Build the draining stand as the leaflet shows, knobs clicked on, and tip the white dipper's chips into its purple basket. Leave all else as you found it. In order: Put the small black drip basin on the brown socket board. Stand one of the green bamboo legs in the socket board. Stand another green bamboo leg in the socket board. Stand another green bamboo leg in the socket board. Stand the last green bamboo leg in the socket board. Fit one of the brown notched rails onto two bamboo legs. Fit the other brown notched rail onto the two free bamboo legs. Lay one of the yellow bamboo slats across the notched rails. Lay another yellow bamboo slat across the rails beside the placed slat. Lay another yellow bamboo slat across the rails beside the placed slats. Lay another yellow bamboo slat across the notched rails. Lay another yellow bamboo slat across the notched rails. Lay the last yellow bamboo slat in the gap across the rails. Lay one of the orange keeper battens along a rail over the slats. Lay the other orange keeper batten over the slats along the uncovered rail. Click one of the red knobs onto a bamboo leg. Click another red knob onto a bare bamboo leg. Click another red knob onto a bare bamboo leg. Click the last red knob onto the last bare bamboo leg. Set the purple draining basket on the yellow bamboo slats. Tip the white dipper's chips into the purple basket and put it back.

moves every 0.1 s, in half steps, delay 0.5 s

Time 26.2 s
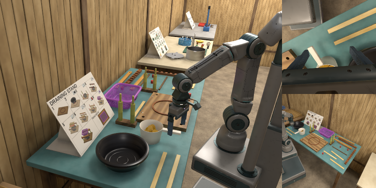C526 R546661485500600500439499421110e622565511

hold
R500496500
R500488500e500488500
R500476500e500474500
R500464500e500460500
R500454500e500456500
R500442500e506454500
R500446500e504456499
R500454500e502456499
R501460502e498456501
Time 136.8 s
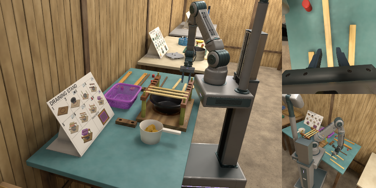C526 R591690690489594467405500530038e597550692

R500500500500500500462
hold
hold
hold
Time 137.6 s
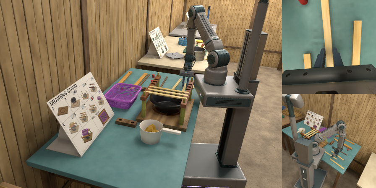C526 R591695690489594467405500530019e597553695

R470390475500478500500
R460378466500470500500
R455376460499466498500
R453378456499464498500
R452380454499464498500
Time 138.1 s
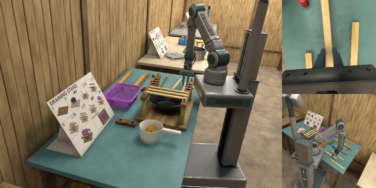C526 R590688689490594467404499528019e596545686

R444392442497456500500
R435408429497448500500
R428438414500440500500
R424462404500436500500
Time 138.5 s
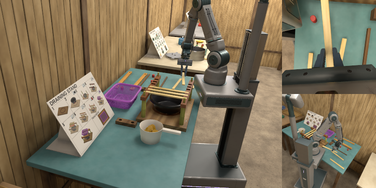C526 R582664682497594466400499508019e600530660

R428482396498434501500
R432492392497434500500
R438498387498434501500
R444498384500434500500
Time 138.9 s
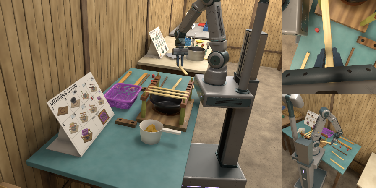C526 R570643670508594467403500475019e608524644

R451496386500436500500
R459496392498440501500
R470498414498454501500
R483498441500470500500
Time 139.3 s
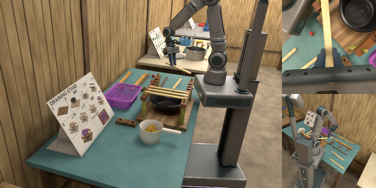C526 R556640648522594474425500434019e602524639

R493498471500484500500
R498500491
hold
hold
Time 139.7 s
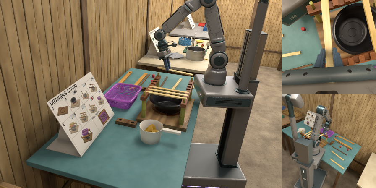C526 R547639625531594486461500408019e595526634

hold
hold
hold
R500500503
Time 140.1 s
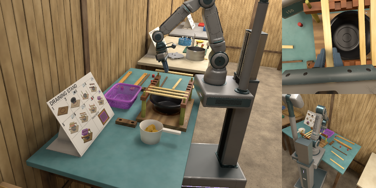C526 R546639620532594490471500404019e594527632

hold
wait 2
R502522499489500502500
R502546499477502507500
R500562500471502509500
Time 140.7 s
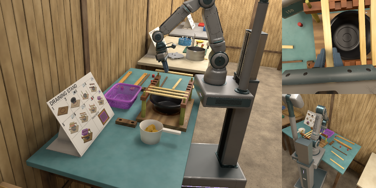C526 R546639620532594490470500405019e594527633

R500558500473500508500
R499544498483500504500
R500528500
R501518502498500501500
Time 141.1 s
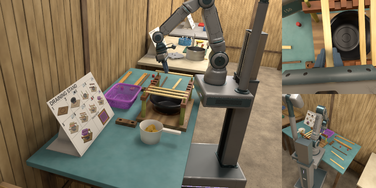C526 R546643620530594483470492405019e592528634

R501512504503500500500
R500510503513500497500
R500508500525500492500
R499508496529498491500
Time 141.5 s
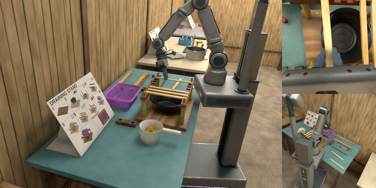C526 R546653620527592470470479407019e586531639

R499508498526498493500
R498506501516500497500
hold
hold
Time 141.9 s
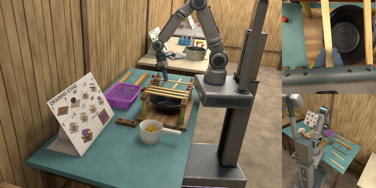C526 R546655620529593478470487406019e583532637

R500502500500500500513
R500502500
hold
hold
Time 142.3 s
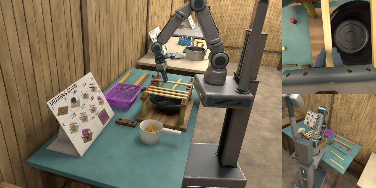C526 R546656620533594490470500405019e581533632

hold
hold
R501476507498498501506
R500456521495492504500
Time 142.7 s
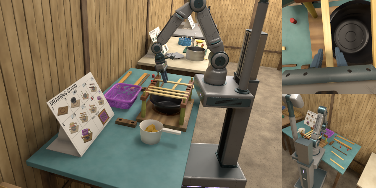C526 R545656620533594490470500405032e581533632

R499456559491476511500
R500474598485458516500
R504496624483448520500
R512516630483446523500
R521532628486446523500
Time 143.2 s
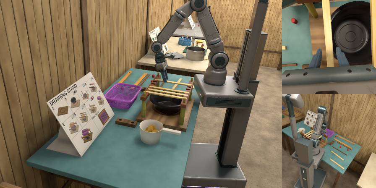C526 R545652622532594489472498404038e585531633

R528542624487446522500
R536546620490444522500e509512572
R542548618491444524500
R550546615491446524500
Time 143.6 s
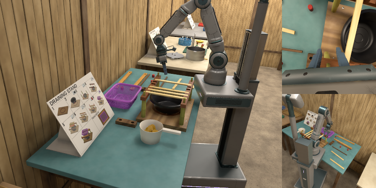C526 R546650644522597487505486401038e592528642

R558546612494446524500
R564544606496446522500
R569544604498446523500
R573544596498448523500
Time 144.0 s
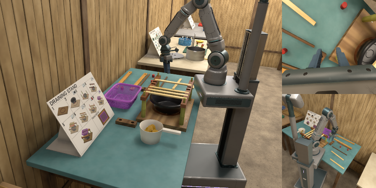C526 R553659669511598486545482412038e594531656

R574540584500452521500
R561530564502462517500
R541520541502474511500
R520510520
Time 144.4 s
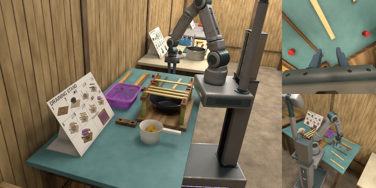C526 R565668691501599485576489436038e601535673

R505504506500496503500
hold
R500500500500500500500
R500502500
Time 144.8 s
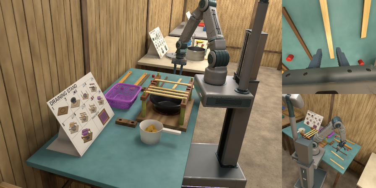C526 R578675705493598484591500459038e613540686

R500516500
R500534500
R498558501
R496570501
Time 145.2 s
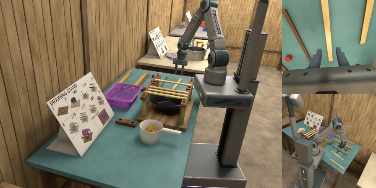C526 R578676706492598484592501460038e614541687

R497568500
R500554500
R500538500
R500526500
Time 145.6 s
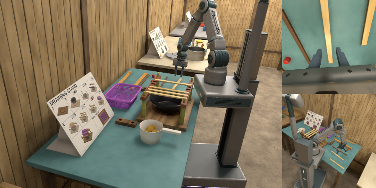C526 R578682706492598484592501460038e612545692

R500514500
hold
hold
hold
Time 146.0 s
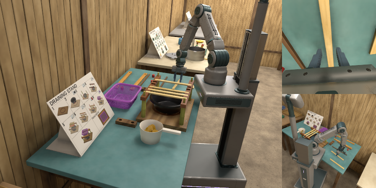C526 R578694706492598484592501460038e608553699

hold
hold
R499498498
hold
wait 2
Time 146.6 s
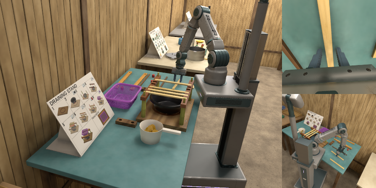C526 R578696706492598484592501460038e607555701

R500500500500498500462
hold
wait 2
R497488497500502500500
R495466494500504500500
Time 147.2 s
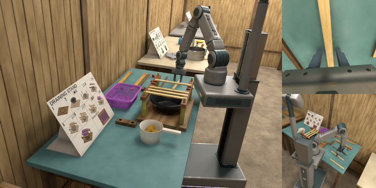C526 R578695706492598484592501460038e607555700

R481438482500510500500
R463416466500518500500
R444404448500526500500
R435404435500530500500
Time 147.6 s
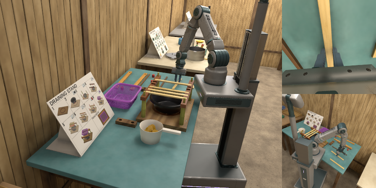C526 R578695706492598484592501461019e607554700

R434406427499532498500
R437408425499534498500
R440408422500534500500
R443408417498534501500
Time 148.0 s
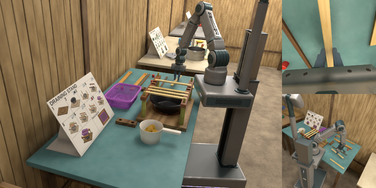C526 R572682701491598485588501453019e608542687

R445414410498534501500
R447424403498536501500
R450440395500540500500
R455454385500542500500
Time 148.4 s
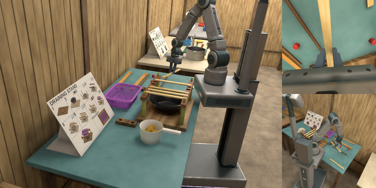C526 R559662687488599488574500433019e607529665

R460470378498544501500
R466482373498546501500
R473492369497546500500
R482496367499546498500
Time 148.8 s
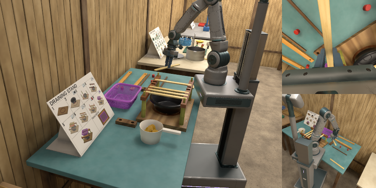C526 R549646667485598491556501417019e612523645

R496498368500546500500
R509496367498546501500
R524496373498546501500
R535496382498546501500
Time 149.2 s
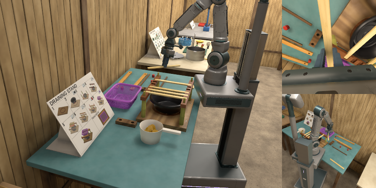C526 R541640642483598496528501404019e614522635

R541498404498540501500
R537498433497530500500
R527500464499518498500
hold
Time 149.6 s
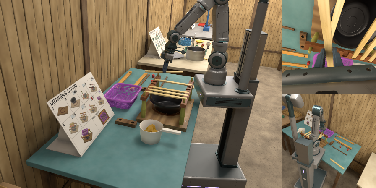C526 R541639615482598501496500400019e614521629

hold
hold
hold
R501524502510502496500
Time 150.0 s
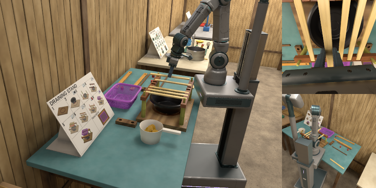C526 R549639597483598505472499404019e615521626

R500546503520502493500
R497560500527500492500
R497558500527500492500
R500544500517500496500
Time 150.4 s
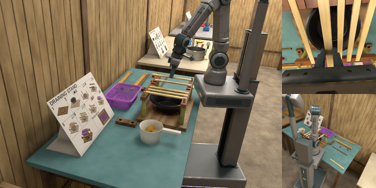C526 R550639596483598505471500404019e615521626

R500530500
R500516500
R500512497
R497510497487500503500
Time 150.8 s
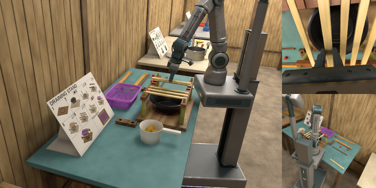C526 R550648596488597519470514406019e597526624

R500508500475500508500
R503508503471500509500
R501508502475500508500
R500506500486500505500
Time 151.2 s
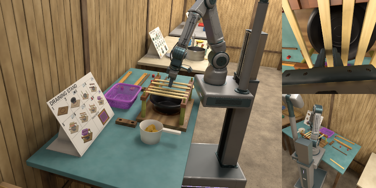C526 R550654596489597524471520406019e592528623

hold
hold
hold
R500502500500500500513
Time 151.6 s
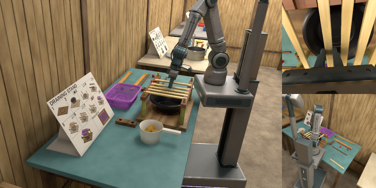C526 R550656596485598509470504405019e596526626

hold
hold
hold
hold
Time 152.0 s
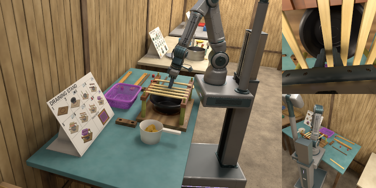C526 R550656596483598504470499405019e597526627

hold
R494478508500502500506
R487456522499506498500
R475448556494518500500
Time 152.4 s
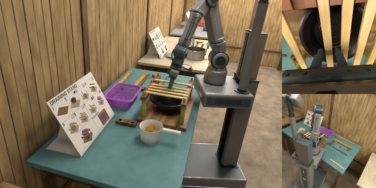C526 R550657596483598504470499405032e597526626

R465458591490530498500
R465470618489536499500
R474478631489538499500
R488482635490538498500
R496484636490538498500
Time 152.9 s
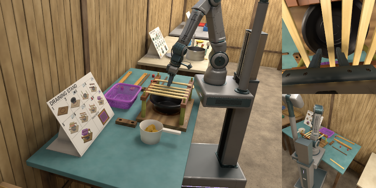C526 R547650601484599504465498406038e604524629

R509492635489540496500
R519500635489540496500e506502537
R533508633490540495500e503504543
R542514630492538497500
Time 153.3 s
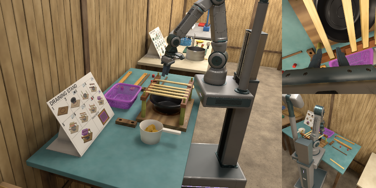C526 R542644627485599500441491419038e610522634

R553516624492538497500
R563516620492538494500
R573516614492540494500
R582516609492540494500
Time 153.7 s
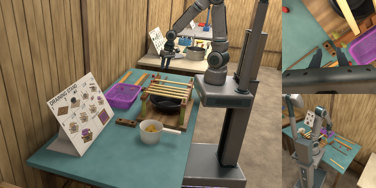C526 R545644655487599496421487440038e612523642

R591516601492540494500
R597516596492538494500
R606516585492538491500
R612516577492538491500
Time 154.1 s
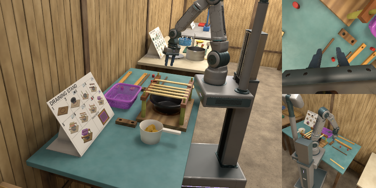C526 R557647679489599493407487464038e612524650

R619516566492538491500
R622516558493538492500e533510538
R623514547493538492500
R619514536493536492500
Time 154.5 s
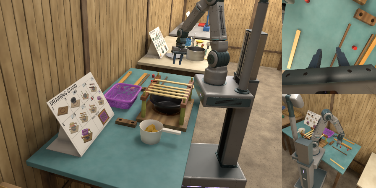C526 R577651699491599489401490492038e615526659

R593512522495528491500
R563508511498518494500
R531502505
R510500502499502498500
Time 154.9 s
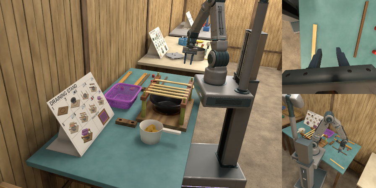C526 R601654712492599486402495519038e621528667

R500500500
hold
hold
hold
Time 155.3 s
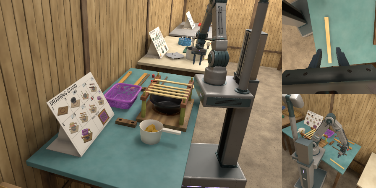C526 R616656715493599484406499534038e625529670

R498524501
R498550501
R500580500
R500598500
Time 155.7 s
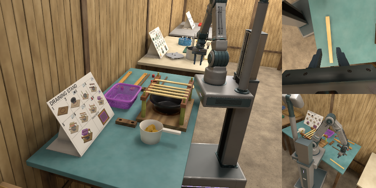C526 R616656715494598484406500533038e624529670

R500608500
R500608500
R500598500
R500584500
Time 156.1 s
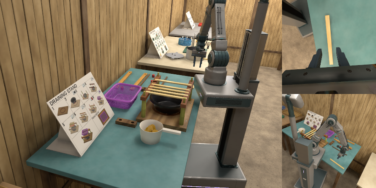C526 R616665715494598483406500533038e624533677

R500560500503500500500
R500538500
R500518500
hold
